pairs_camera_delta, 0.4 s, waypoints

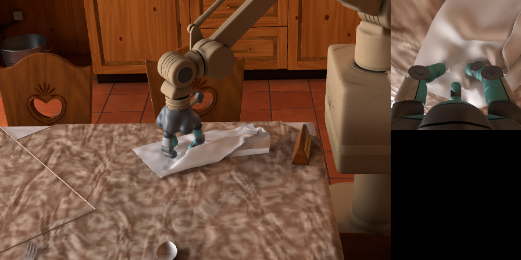R -41 40 1653, 1 84 54, 48 47 -74, 42, tips 0 -32 120, 27 16 119, -27 15 119. Camera 1603, -5 -88 -47

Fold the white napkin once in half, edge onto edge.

position x=+0 y=+6 z=+3 rotation rx=+0.4 ry=+0.0 rz=-0.1 grip=-42 thumb thumb_x=+0 thumb_y=+20 thumb_z=-12 index index_x=-24 index_y=-14 index_z=-18 middle middle_x=+23 middle_y=-14 middle_z=-18
